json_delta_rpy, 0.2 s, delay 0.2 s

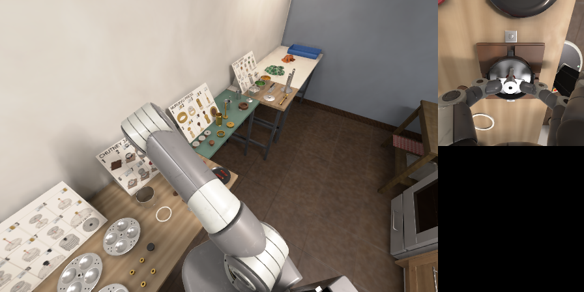R 494 17 51, 0 -1 -100, -89 -46 1, 30, tips 0 -28 157, 30 124 157, 0 25 160, -30 125 157. Base. Camera 11 122 976, 61 -30 -74, -44 -90 0

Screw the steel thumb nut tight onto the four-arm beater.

{"arm": {"position": {"x": 1.3, "y": -0.3, "z": 0.7}, "rotation": {"roll": 0.3, "pitch": -0.3, "yaw": 23.2}}}
